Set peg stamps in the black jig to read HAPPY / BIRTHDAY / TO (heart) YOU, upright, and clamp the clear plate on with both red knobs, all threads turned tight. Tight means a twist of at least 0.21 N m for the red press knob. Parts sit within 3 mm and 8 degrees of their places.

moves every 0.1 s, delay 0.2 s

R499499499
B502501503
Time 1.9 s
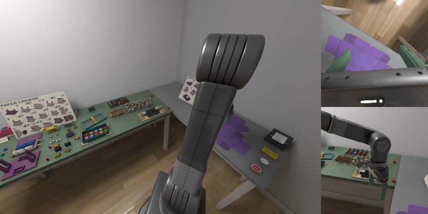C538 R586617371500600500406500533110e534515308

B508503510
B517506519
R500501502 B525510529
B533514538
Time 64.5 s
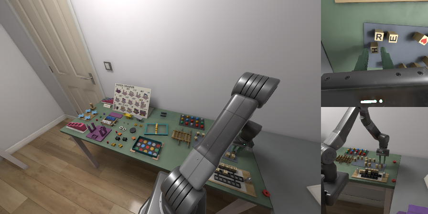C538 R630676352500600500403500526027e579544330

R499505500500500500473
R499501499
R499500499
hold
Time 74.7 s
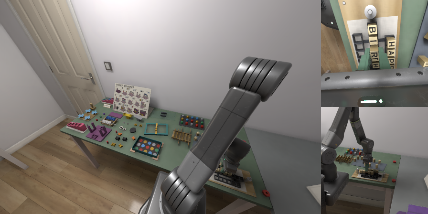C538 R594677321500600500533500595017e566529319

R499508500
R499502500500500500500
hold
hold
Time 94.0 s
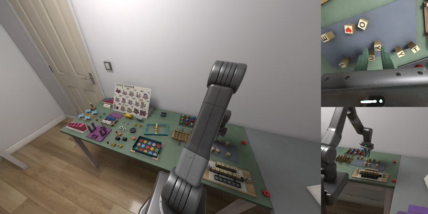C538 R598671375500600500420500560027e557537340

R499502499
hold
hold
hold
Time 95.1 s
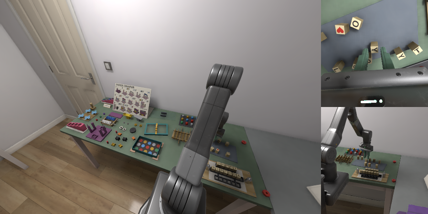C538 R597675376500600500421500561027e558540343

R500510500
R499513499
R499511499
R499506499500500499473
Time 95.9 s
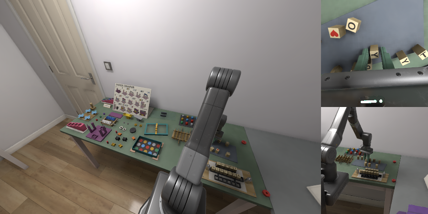C538 R597681376500600500422500562027e560543346

hold
R500498500
R500490500
R499480499
R499467497
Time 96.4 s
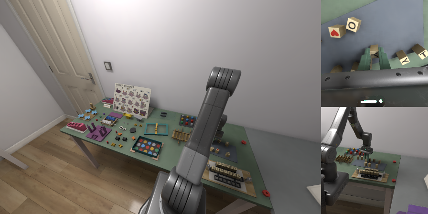C538 R598680376500600500422500562017e560543346

R501459494500501500500
R506466481500505500500
R512480466500510500500
R516491457500520500500
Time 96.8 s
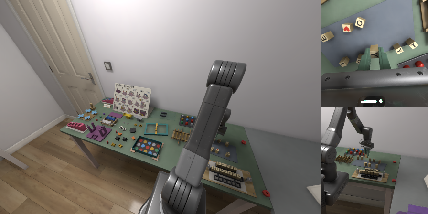C538 R598666374500600500423500563017e556535338

R517497452500528500500
R517500450499532500500
R517499450499533500500
R517499450500533500500
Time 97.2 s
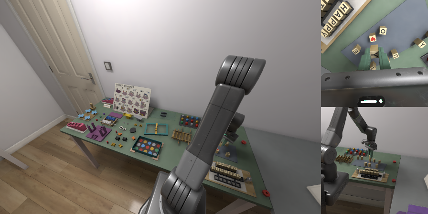C538 R605663355500600501448499585017e558530327

R517499450500533500500
R517500450499533500500
R517500451499532499500
R516502453499526499500
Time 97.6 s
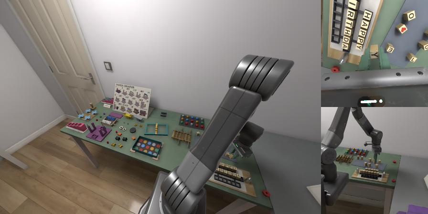C538 R613663334499600501496499600017e564527317

R514505457500519500500
R510512471500511500500
R505517485
R501514495
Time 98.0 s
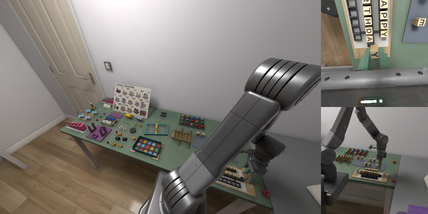C537 R620665314499600501532499595017e570527308

R499507499
R499502500
hold
hold
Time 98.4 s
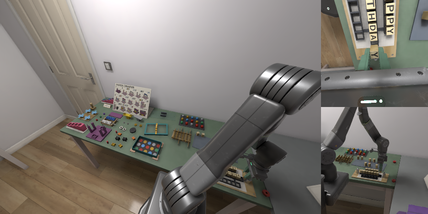C538 R621670312500600500533500594017e575531308

hold
hold
R499499501
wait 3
R499508500
R498516499
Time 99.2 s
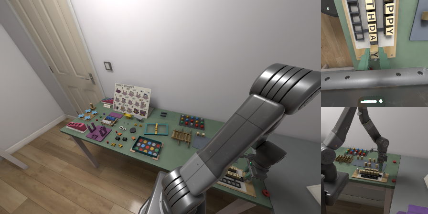C538 R621670312500600500533500594017e576531308

R499519499
R499517500
R499514500
R498511500500500500510
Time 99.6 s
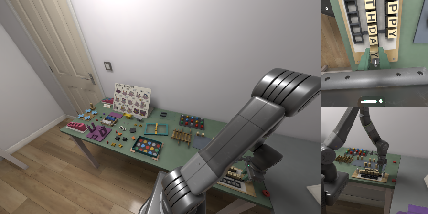C538 R621677312500600500533500594017e580534310

R499506500
hold
hold
R499498499
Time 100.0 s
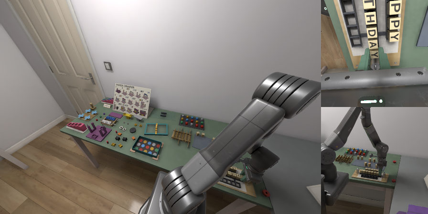C538 R621681312500600500533500594022e583537312

R499489499
R498479501
R495471508
R490469518500498500500
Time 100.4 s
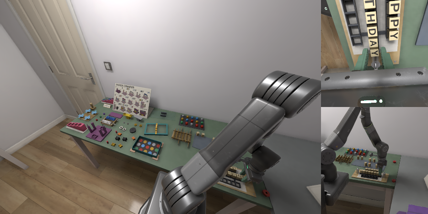C538 R621678312499600500533500594027e582536311

R482480532500495500500
R476493544500494500500
R474499549500494500500
R474499550500493500500
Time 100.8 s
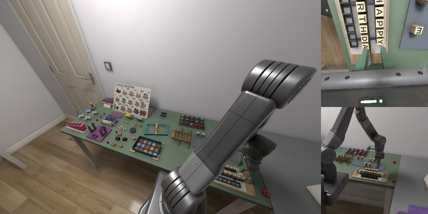C537 R616668323500600500528500596027e571529312

R474499549500493500500
R474500549501493500500
R474500549501493500500
R474500550500493500500
